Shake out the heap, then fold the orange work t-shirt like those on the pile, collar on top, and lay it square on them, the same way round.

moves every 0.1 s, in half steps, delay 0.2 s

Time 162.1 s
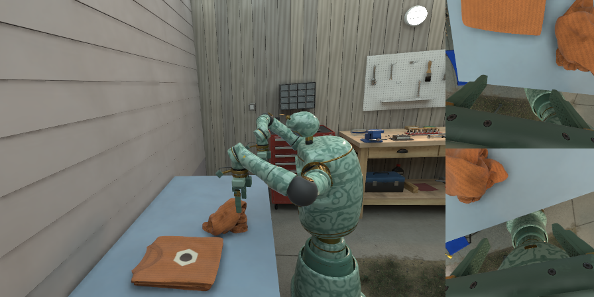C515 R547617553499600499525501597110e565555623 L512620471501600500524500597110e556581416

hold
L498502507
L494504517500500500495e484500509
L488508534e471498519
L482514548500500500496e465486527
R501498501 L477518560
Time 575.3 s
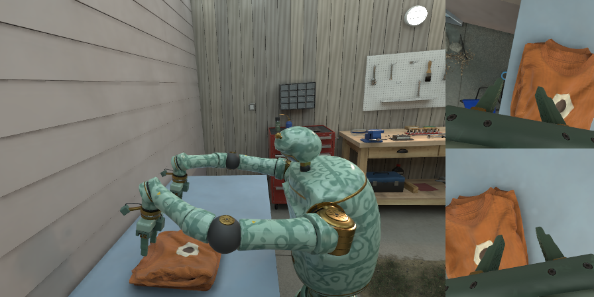C515 R439628499481598502515501599059e506590540 L430627425481598502514500599058e496588380

R536468485499498493500 L536468515500498494500
R524478488 L525478512500498494503
R513490493500500497500 L514488506
R504496499
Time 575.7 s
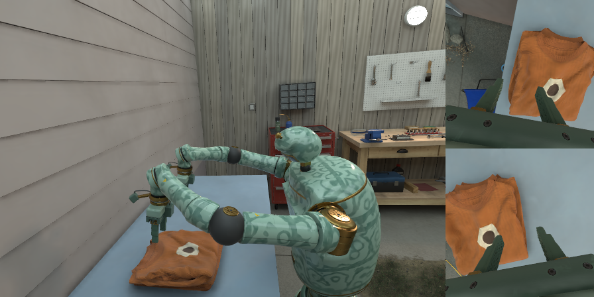C515 R447620496485599502513500599059e507585541 L438620428485599502513500599061e498582379

hold
hold
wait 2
R494506497501500501496 L494506503500500503495
R486516497500500503486 L486516505500500503485
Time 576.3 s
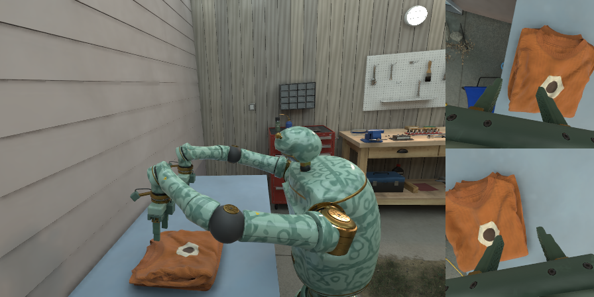C515 R447620495486599502513500599059e507584540 L438620428486599502513500599061e498582379

R478526494500498506500 L477526508501500504500
R469534491501498507487 L471534511501500507486
R465544489501500507500 L466544510500500508500
R462550489501500510487 L463550510501500510487
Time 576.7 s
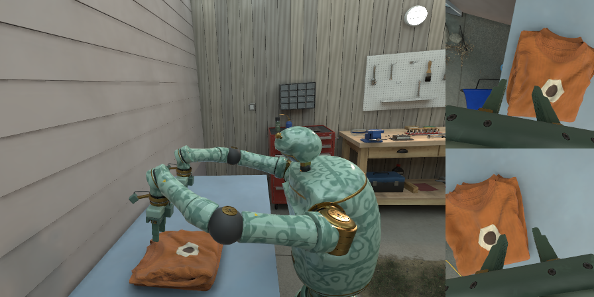C515 R444623495484599502513500599045e506587539 L435623430484599502513500599046e497585381

R463552490501500510500 L464554512501500510500
R468554492501498510489 L467554509501500510489
R472554494501498510500 L471554508501500510500
R475556496501500510494 L476556506501500510495
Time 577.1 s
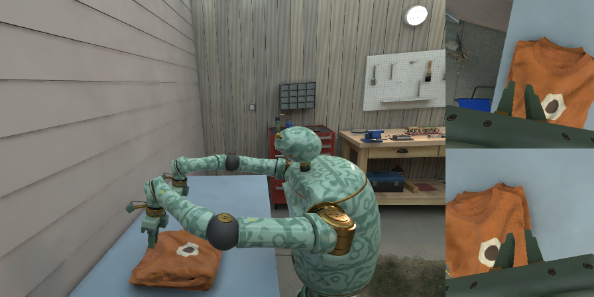C515 R436634492479598503513500599019e504594534 L427634432478598503512500599019e495592385

R479558498501500510500 L480558505501500507500
R483558500 L482558504501500504500
R486558502 L484558504
R489560503 L489560503
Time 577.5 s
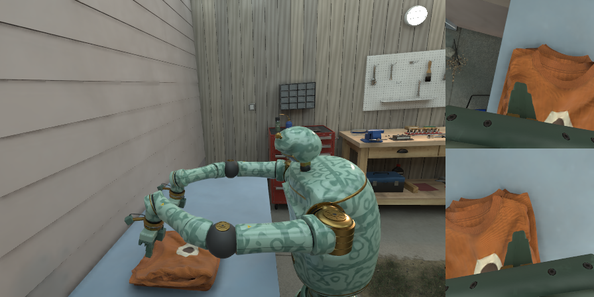C515 R430647492472596504513500599000e503602532 L421647433472596503512500599000e494600387

R491554503 L490556501
R494548500 L493548501
R497536500 L497534500
R500524500 L499524499
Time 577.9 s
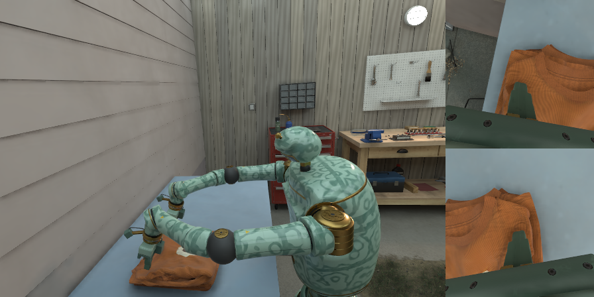C515 R427662492472596504513500599000e503611530 L418662434472596504513500599000e494608391

R500510500 L500512500
hold
R501500501
L501498499
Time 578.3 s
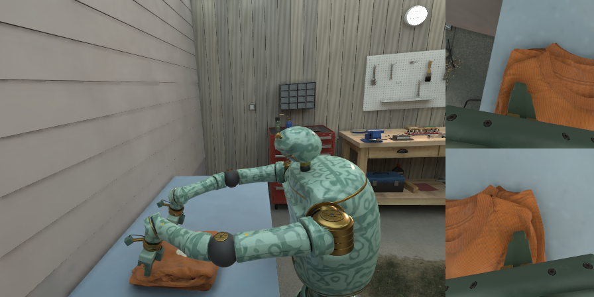C515 R426666492471596504513500599000e503612529 L417666434471596504513500599000e494610391

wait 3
R500500500 L500500500
hold
hold
L501500501
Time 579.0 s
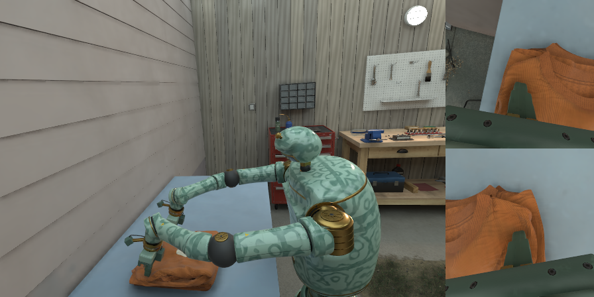C515 R426666492471596504513500599000e503613529 L417666434471596504513500599000e494610391

hold
R500500500 L500502500
hold
R499500501 L499500499
R494500503 L494498500
R490500504 L490498498
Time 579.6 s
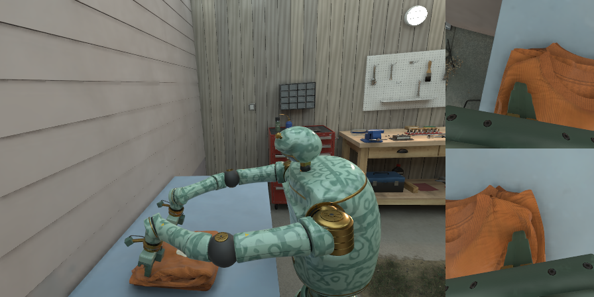C515 R426667492471596504513500599000e503613529 L417667434471596504513500599000e494610392

R490498504 L490498498
R490498504 L490498498
R490498507 L490498498
R490498507 L489498500
